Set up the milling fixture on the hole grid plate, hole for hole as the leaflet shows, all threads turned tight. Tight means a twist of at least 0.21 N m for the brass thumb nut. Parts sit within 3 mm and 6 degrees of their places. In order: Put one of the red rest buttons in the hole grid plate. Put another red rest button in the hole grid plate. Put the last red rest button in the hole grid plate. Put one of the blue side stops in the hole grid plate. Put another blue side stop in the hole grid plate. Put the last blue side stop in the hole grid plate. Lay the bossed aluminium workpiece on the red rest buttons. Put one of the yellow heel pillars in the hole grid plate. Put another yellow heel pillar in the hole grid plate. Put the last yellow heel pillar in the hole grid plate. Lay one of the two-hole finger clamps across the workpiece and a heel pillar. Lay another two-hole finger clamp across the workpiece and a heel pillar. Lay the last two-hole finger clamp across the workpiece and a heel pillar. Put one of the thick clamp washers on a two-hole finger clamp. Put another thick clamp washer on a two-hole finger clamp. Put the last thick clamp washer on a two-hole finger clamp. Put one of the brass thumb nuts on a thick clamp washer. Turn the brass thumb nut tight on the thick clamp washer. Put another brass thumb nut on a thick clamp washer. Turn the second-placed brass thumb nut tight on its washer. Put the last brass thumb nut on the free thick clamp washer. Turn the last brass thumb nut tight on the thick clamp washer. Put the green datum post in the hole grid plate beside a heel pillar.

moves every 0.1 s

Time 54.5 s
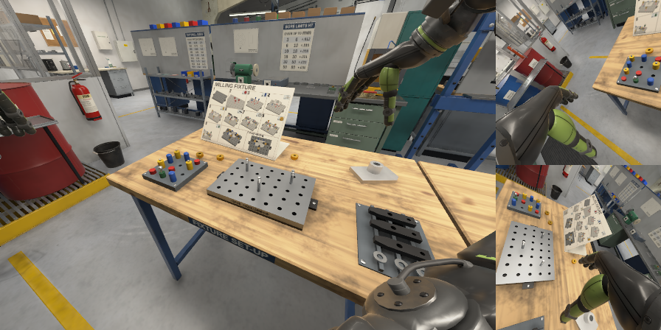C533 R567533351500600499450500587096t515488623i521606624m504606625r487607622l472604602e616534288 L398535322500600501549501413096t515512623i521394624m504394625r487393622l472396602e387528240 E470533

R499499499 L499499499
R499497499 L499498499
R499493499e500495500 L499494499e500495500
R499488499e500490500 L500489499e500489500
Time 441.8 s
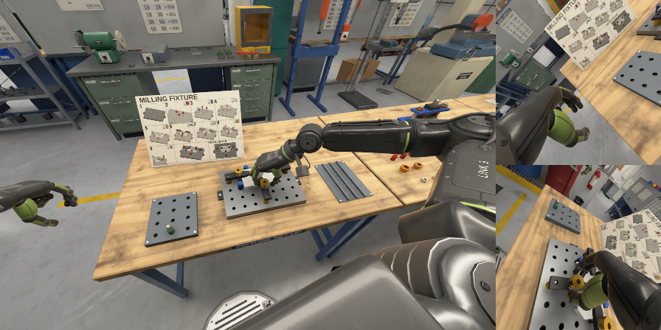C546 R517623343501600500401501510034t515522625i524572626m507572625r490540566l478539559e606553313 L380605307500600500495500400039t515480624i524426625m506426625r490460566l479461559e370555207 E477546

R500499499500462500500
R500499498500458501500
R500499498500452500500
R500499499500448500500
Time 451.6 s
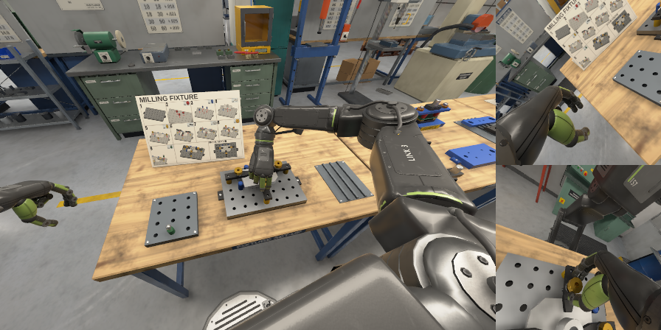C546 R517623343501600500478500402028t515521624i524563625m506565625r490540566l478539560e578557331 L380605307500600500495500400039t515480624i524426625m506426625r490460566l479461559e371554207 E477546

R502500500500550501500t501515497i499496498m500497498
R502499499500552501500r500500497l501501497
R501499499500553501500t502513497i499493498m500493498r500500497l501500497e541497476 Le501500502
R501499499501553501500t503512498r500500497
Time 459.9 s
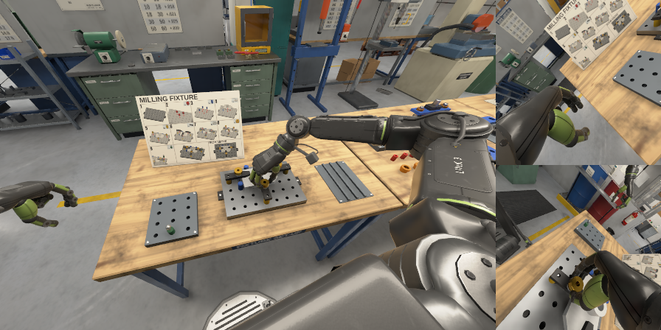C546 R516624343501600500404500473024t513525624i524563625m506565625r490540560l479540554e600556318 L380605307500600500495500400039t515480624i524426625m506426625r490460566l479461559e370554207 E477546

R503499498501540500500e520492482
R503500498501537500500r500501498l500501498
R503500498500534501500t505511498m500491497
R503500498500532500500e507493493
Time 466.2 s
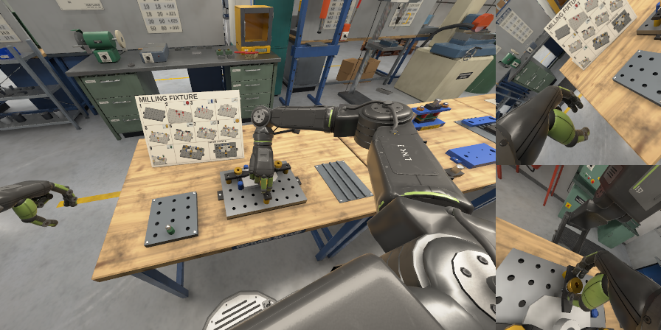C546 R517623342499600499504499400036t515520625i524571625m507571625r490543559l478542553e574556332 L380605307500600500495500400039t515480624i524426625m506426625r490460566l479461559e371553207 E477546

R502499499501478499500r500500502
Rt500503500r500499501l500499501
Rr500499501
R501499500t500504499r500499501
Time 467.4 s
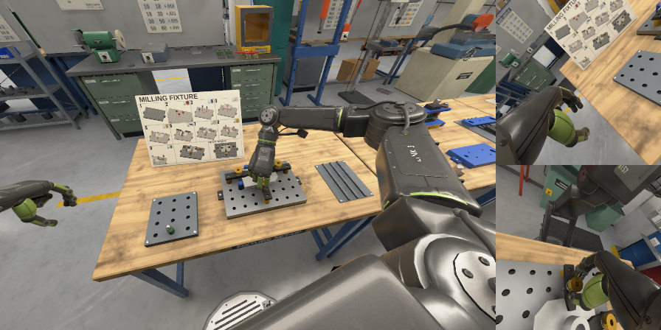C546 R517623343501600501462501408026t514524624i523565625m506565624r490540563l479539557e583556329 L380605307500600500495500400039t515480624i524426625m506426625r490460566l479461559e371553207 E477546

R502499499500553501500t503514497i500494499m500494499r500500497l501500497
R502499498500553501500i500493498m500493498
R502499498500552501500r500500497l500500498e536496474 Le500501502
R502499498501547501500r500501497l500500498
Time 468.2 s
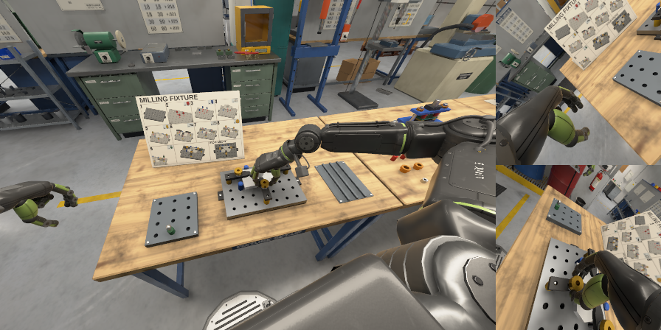C546 R517624343501600500402501520024t513526624i524565625m506566625r490541558l479540552e607554312 L380606307500600500495500400039t515480624i524426625m506426625r490460566l479461559e371553207 E477546

R503500497501532500500
R503500497500533500500i499491498r500501499l500501499
R503500498500534500500
R502500498500534500500
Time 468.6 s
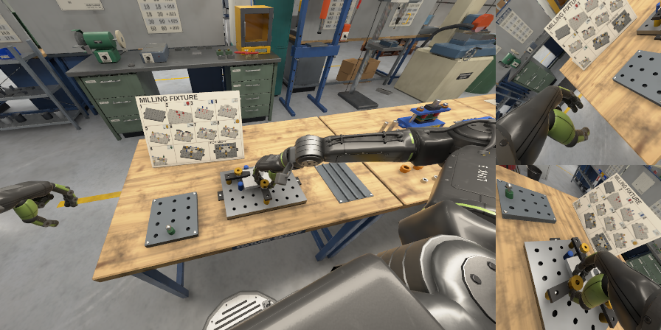C546 R517624343500600499424500565024t515527624i524566626m506566625r490542556l478541551e608556311 L380606307500600500495500400039t515480624i524426625m506426625r490460566l479461559e371553207 E477546

R502499497501539500500t502510498i498490497r499501499e483502516
R502499497501545500500
R502500498500549500500
R502500498500552500500e454503534
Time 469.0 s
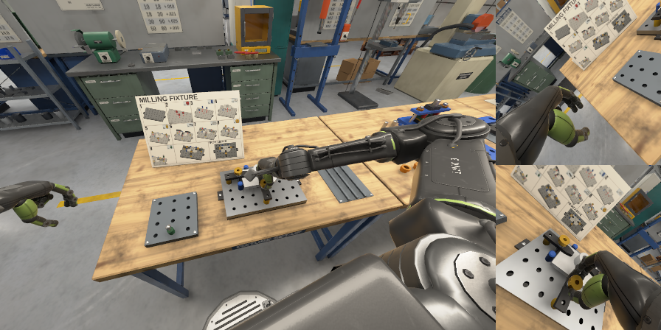C546 R517624343499600500479500598024t517527624i524566625m506566625r490543556l478541551e598557320 L380605307500600500495500400039t515480624i524426625m506426625r490460566l479461559e370553207 E477546

R502500497500553499500t499510498
R502499497500553499500
R502499497500548499500e454501520
R502500496499541499500e460489515
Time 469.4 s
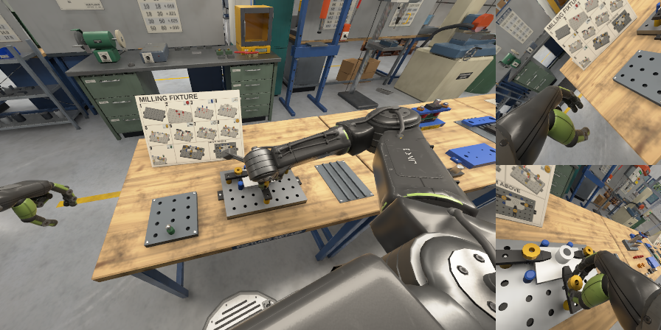C546 R517623343499600500554500584024t517526624i524566625m506565625r490543556l478541551e578558331 L380605307500600500495500400039t515480624i524426625m506426625r490460566l479461559e371553207 E477546

R502499497500528499500e472487509 Le500498502
R502499497500512499500t498511497m500493497
hold
hold
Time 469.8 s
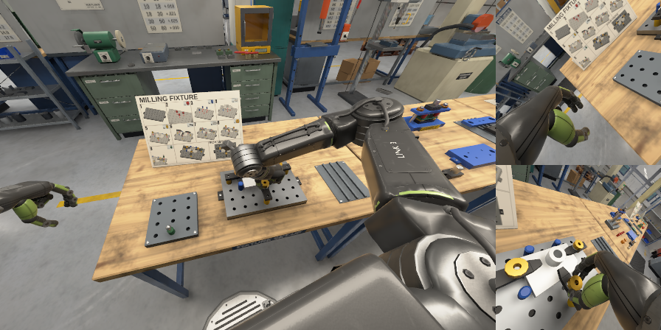C546 R517624343499600501573500568024t517526624i524566625m506564625r490543556l478541551e572555333 L380605307500600500495500400039t515480624i524426625m506426625r490460566l479461559e371554207 E477546

R502499499500500500500
Rt497512497m500494498
hold
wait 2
R501499499500500500500
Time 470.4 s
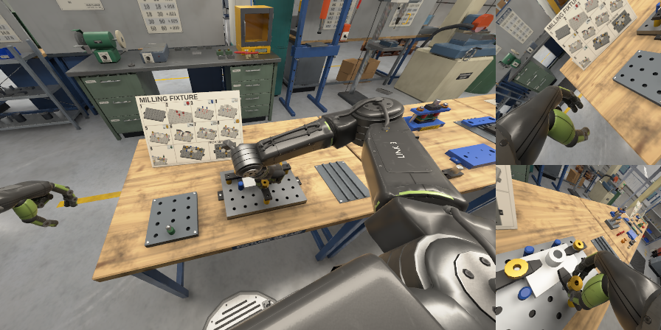C546 R517624344499600501574500567024t516525624i524565625m506564625r490543556l478541551e572555333 L380605307500600500495500400039t515480624i524426625m506426625r490460566l479461559e371554207 E477546

hold
hold
hold
R501499499500500500500t497512497
hold
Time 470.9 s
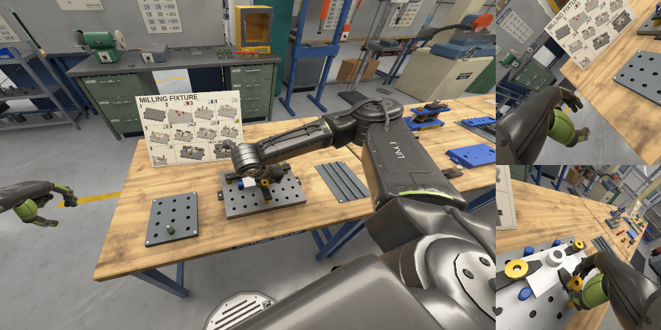C546 R517624344499600501574501567024t515525624i524565625m506564625r490543556l478541551e571556333 L380605307500600500495500400039t515480624i524426625m506426625r490460566l479461559e371554207 E477546

hold
hold
R502499498500496499500t498509498i499494498m500495498
R502499496499491498500t499503499i500498499m500498499
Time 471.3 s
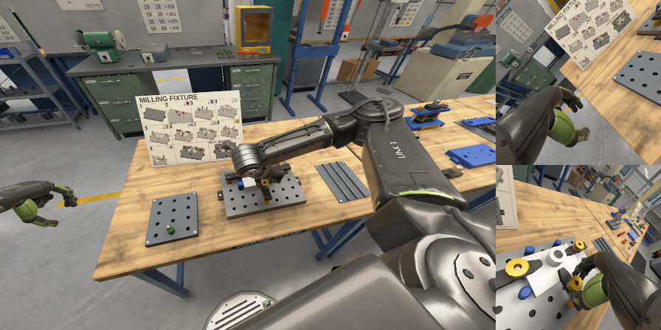C546 R517624344499600501572500570024t515525624i524565625m506564625r490543556l478541551e572556333 L380605307500600500495500400039t515480624i524426625m506426625r490460566l479461559e371554207 E477546

R502499496499481498500t500499500i500501500m500501500
R502499497500470499500t500496500i500503500m500503500
R501499498500459500500t500496500m500504500e532490489
R500499499500451500500m500503500
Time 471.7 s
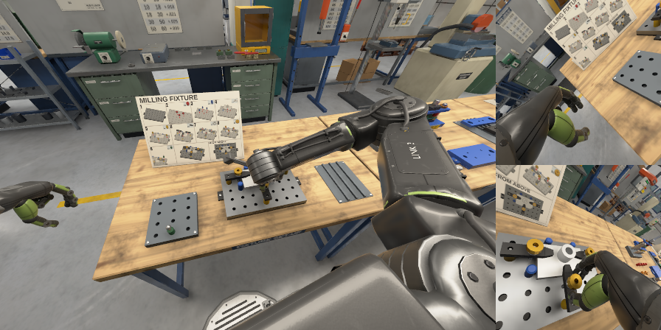C546 R517625343500600500529500596032t515522624i524570625m506568625r490543556l478541551e580554330 L380606307500600500495500400039t515480624i524426625m506426625r490460566l479461559e370554207 E477546

R500498500500448500500t500499500
R501499500500448500500
R501499499500449500500e544497469
R501499498500451500500i499499500
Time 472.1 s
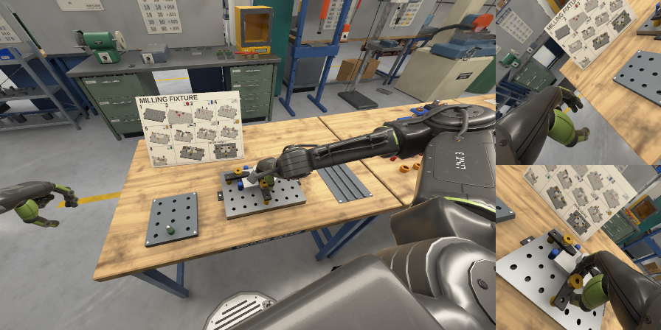C546 R517625343501600499454501589034t515521624i524570625m506569625r490543556l478541551e600552318 L380606307500600500495500400039t515480624i524426625m506426625r490460566l479461559e370554207 E477546

R500499499500457500500e522495480
R500499499500463501500i499498499
R500499498500466501500
R501498499500469500500i500498499m500498499
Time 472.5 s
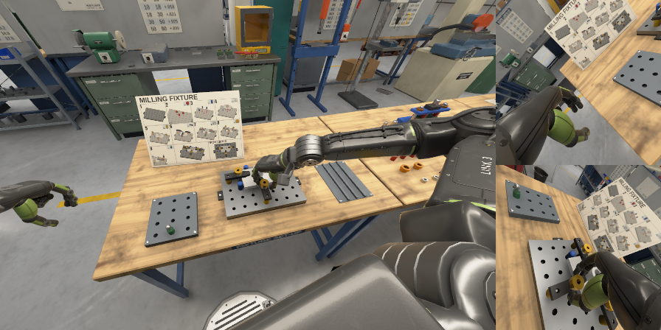C546 R517624343501600500414501550034t515521624i523570625m506570625r490543556l478541551e607550312 L380605307500600500495500400039t515480624i524426625m506426625r490460566l479461559e370554207 E477546

R501498499500471500500i500498500
R501499499500472500500m500497499e497503503
R501499499500472500500e496512505
R501499499499468500500m500497500e495516507
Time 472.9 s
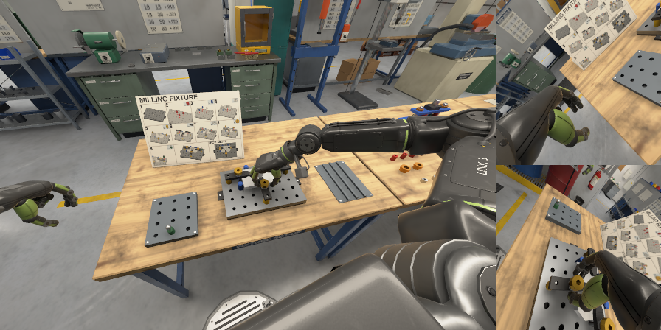C546 R517624343501600500400501510033t515521624i523569625m506570625r490543556l478541551e606551313 L380605307500600500495500400039t515480624i524426625m506426625r490460566l479461559e370554207 E477546

R501500499499464500500e489519512
R500500498500460500500
R501499498500455500500i500501500m501498499
R501498499500450500500
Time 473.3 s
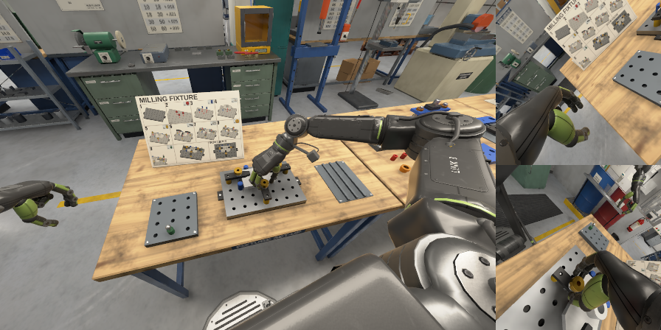C546 R517624343501600500415501448032t515521624i523569625m506568625r490543556l478541551e599557319 L380605307500600500495500400039t515480624i524426625m506426625r490460566l479461559e370554207 E477546

R500499499500447500500
R500499499500447500500e458502524
R501499499500447499500
R501499499500449499500t500501500i500501500m499503501r500499502l500499502e458495518
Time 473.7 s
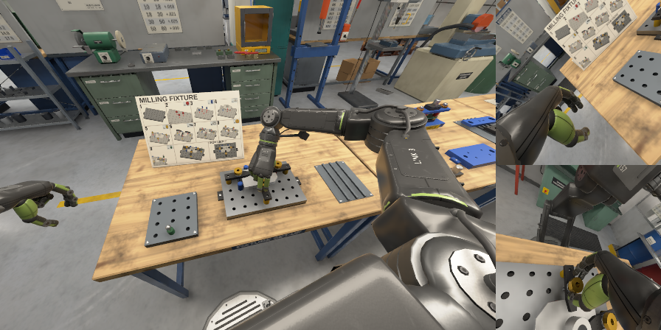C546 R517624343499600500479500402032t515521624i523569625m507567624r490543556l478541551e582558329 L380605307500600500495500400039t515480624i524426625m506426625r490460566l479461559e370554207 E477546

R501500499500454499500
R501499499501463499500e471495508
R501499499501479499500m500501500r500500501
R501499500501493499500
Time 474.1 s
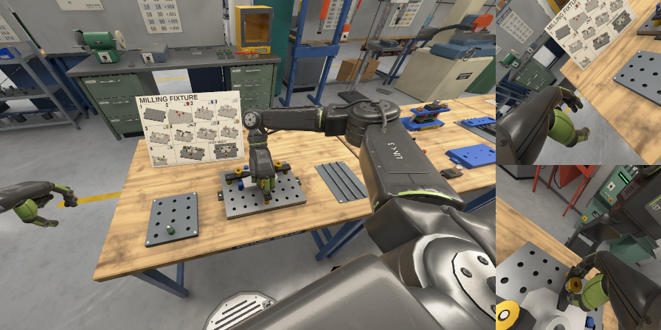C546 R517624343500600499523499403035t516520624i523570625m506570625r490542558l478540553e571557333 L380606307500600500495500400039t515480624i524426625m506426625r490460566l479461559e371554207 E477546

Rt499503500
hold
Rt499503500
R501499499t499504499
R501499499500501500500t500502499i500496500m500496500r500498508l501499507
R501499499500504501500t500501499
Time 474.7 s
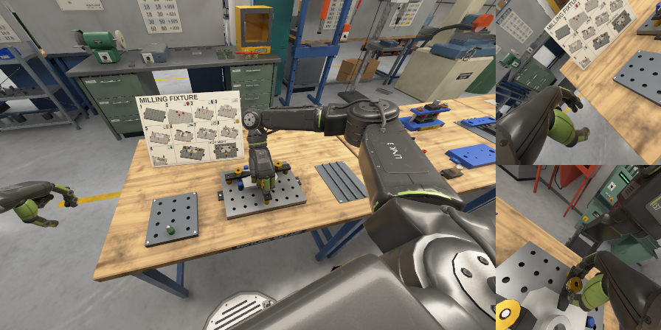C546 R517624343500600500522500402032t515521624i523568625m506568625r490540562l478539557e570556333 L380606307500600500495500400039t515480624i524426625m506426625r490460566l479461559e371554207 E477546

R501499499500512501500t500501500m500496500r500499506l501499505
R502499499501523500500t500500501i500496500m500496500
R502499499501534500500t500503500i501500500m501500500e523500493
R502500500500544501500t501508499i500499500m500499499r500501498l500500498
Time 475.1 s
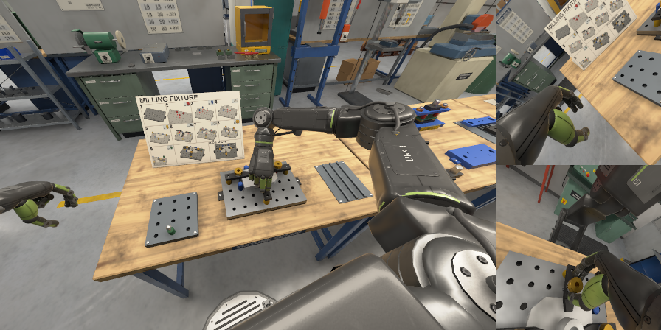C546 R517625343501600501481501402029t515521625i524565625m506565625r490540566l479539559e577557331 L380606307500600500495500400039t515480624i524426625m506426625r490460566l479461559e371554207 E477546

R501500500500551501500t501515497i499495499m500495498r500500497l501500497e539500484
R501500499500553501500t502516497i499494499m499493498
R501498499500553501500i499494499m500492498r500500497l501501497e540497477 Le500501502
R501499499500553501500m500491497r500500497
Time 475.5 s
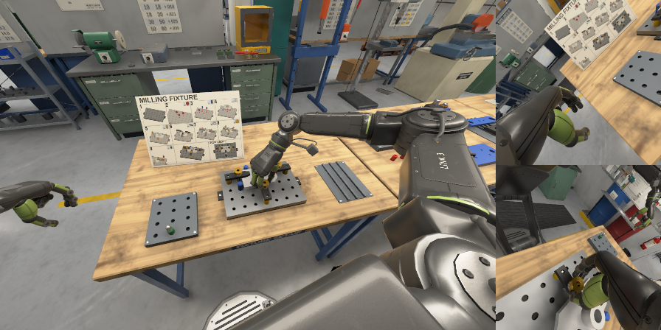C546 R516624343501600500416501446025t514526624i523564625m506566625r490540562l479540556e594556323 L380605307500600500495500400039t515480624i524426625m506426625r490460566l479461559e370554207 E477546

R501499499501549501500i499494498l500500498
R502499499501542501500r500500497l500500498e523492480
R502500499500538500500
R503499499500535500500m499490497r500501497l500501498
